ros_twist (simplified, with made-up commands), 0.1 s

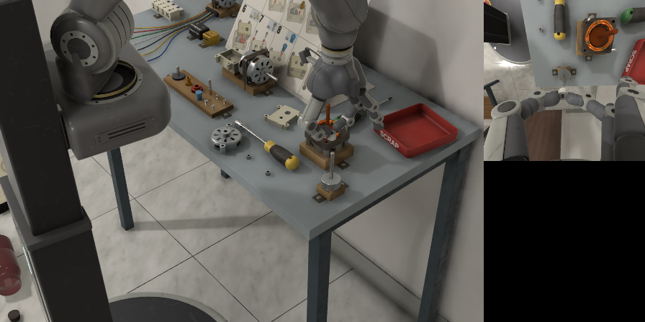R 474 -150 163, 0 0 -100, 100 9 0, 9, tips 0 -20 158, 30 105 172, 0 13 160, -30 98 175. Camera -217 -1133 1046, 34 70 -62, 88 -47 -4

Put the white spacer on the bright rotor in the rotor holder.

twist: {linear: {x: 0.004, y: -0.006, z: -0.083}, angular: {x: 0.00, y: 0.00, z: 0.00}}
gripper: {position: 0.000}
thumb: {thumb_x: 0.000, thumb_y: 0.000, thumb_z: 0.000}
index: {index_x: 0.000, index_y: 0.000, index_z: 0.000}
middle: {middle_x: 0.000, middle_y: 0.000, middle_z: 0.000}
ring: {ring_x: 0.000, ring_y: 0.000, ring_z: 0.000}
